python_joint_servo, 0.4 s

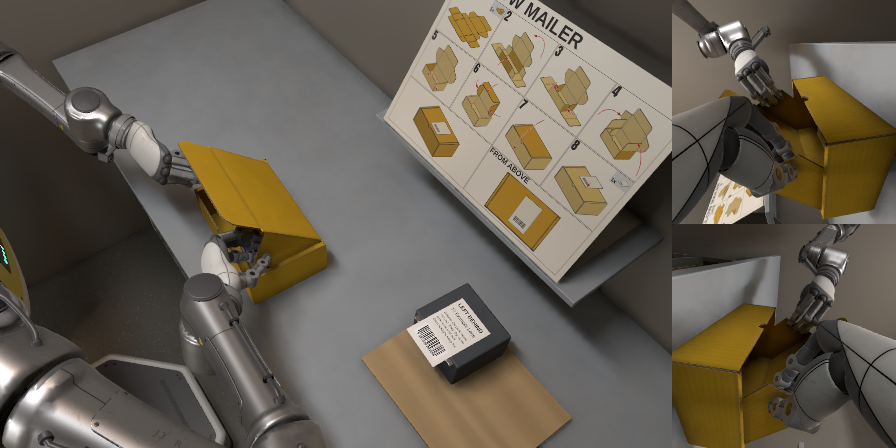R joints 46 70 -80 144 157 34 -157, 453 -108 921, 85 21 -48, -15 98 16, 0, tips 15 31 133, 24 46 133, 6 47 134, -11 51 131. L joints 21 65 -67 127 -45 -11 27, 465 103 923, 83 -29 -48, 24 96 -16, 0, tips 17 -43 133, 24 -57 134, 6 -59 135, -11 -59 133. Torso joints 750. Base. Camera 258 -652 1772, 32 49 -81, 82 -57 -2
right.servo_j([0.801, 1.228, -1.394, 2.517, 2.735, 0.595, -2.748])
right.gripper.move(0.000)
right.move_thumb(0.015, 0.031, 0.133)
right.move_index(0.024, 0.046, 0.133)
right.move_middle(0.006, 0.047, 0.134)
right.move_ring(-0.011, 0.051, 0.131)
left.servo_j([0.368, 1.128, -1.164, 2.223, -0.787, -0.197, 0.473])
left.gripper.move(0.000)
left.move_thumb(0.017, -0.043, 0.133)
left.move_index(0.024, -0.057, 0.134)
left.move_middle(0.006, -0.059, 0.135)
left.move_ring(-0.011, -0.059, 0.133)
torso.move(0.750)
base.move(0.000, 0.000, 0.000)

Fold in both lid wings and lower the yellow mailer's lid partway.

right.servo_j([0.746, 1.203, -1.388, 2.476, 2.681, 0.571, -2.740])
right.move_thumb(0.013, 0.037, 0.131)
right.move_index(0.021, 0.040, 0.130)
right.move_middle(0.006, 0.044, 0.132)
left.servo_j([0.297, 1.079, -1.111, 2.172, -0.796, -0.150, 0.435])
left.move_thumb(0.019, -0.055, 0.129)
left.move_index(0.022, -0.048, 0.131)
left.move_middle(0.006, -0.056, 0.134)
left.move_ring(-0.011, -0.052, 0.130)
torso.move(0.768)
